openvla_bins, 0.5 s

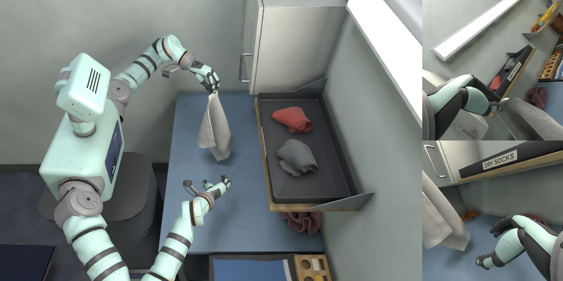R 11 142 1011, -16 -26 95, 98 -18 11, 53, tips 13 7 105, 18 72 105, 4 72 105. L 7 -178 987, 44 72 54, -78 0 63, 0, tips 12 -31 105, 18 -44 106, 3 -42 106. Base. Camera 1072, -2 -63 -77

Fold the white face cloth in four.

128 128 128 128 128 128 167 128 128 128 128 128 128 128 128 128 128 128 128 128 128 128 0 128 128 128 128 128 128 128 128 128 128 128 128
